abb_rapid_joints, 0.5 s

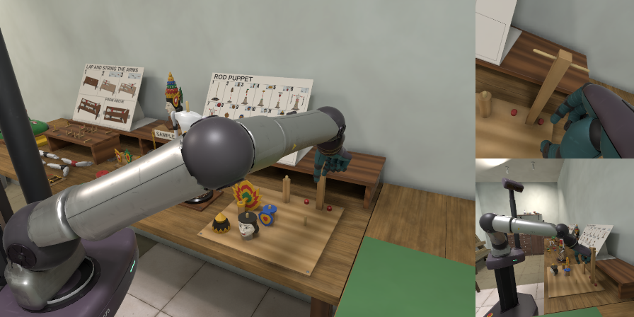R joints 3 63 66 68 -41 42 0, 585 406 160, -18 16 -97, 60 80 3, 15, tips 15 26 124, 15 68 126, 6 43 74, -10 40 66, -21 39 60. Torso joints 586. Base. Camera 446 -421 592, -10 90 -42, 99 9 -4
MoveAbsJ [2.8,62.8,65.9,67.6,-41.0,41.8,-0.2], vmax, fine, tool0;
g_MoveTo 14.5;
Set_thumb [14.7,26.0,124.2];
Set_index [15.1,67.8,125.6];
Set_middle [6.3,43.2,73.9];
Set_ring [-10.1,40.1,65.8];
Set_little [-21.5,38.9,59.6];
Set_torso [585.7];
Set_base [0.0,0.0,0.0];

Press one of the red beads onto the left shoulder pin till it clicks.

MoveAbsJ [-8.5,80.8,66.6,44.9,-40.6,45.9,-10.8], vmax, fine, tool0;
g_MoveTo 14.2;
Set_thumb [14.7,25.8,124.5];
Set_index [14.7,67.4,125.8];
Set_middle [5.8,43.4,73.8];
Set_ring [-10.2,39.9,65.3];
Set_little [-21.2,38.9,59.7];
